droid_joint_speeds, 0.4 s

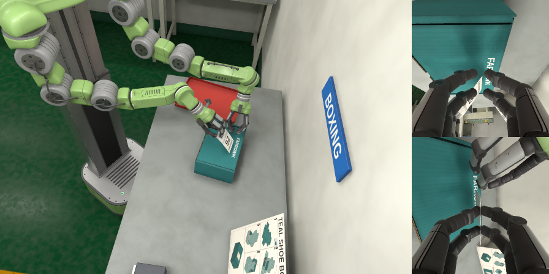R joints -41 3 63 34 0 -66 43, 615 185 1012, 67 25 -70, 65 24 72, 0, tips 19 -5 146, 18 7 146, -18 6 146, -18 -6 146. L joints 20 24 45 26 67 -113 -142, 647 270 972, 20 -46 -86, 94 33 4, 10, tips 19 13 146, 18 -12 146, -18 -13 147, -18 13 147. Torso joints 794. Base. Camera 974 -506 2014, -31 50 -80, 79 61 7

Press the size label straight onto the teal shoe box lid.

[0.00, 0.00, 0.00, 0.00, -0.01, 0.00, 0.00, 1.00, 0.000, 0.000, 0.000, 0.000, 0.000, 0.000, 0.000, 0.000, 0.000, 0.000, 0.000, 0.000, 0.01, 0.00, 0.00, 0.00, 0.00, 0.00, 0.00, 0.92, 0.000, 0.000, 0.000, 0.000, 0.000, 0.000, 0.000, 0.000, 0.000, 0.000, 0.000, 0.000, 0.000, 0.000, 0.000, 0.000]
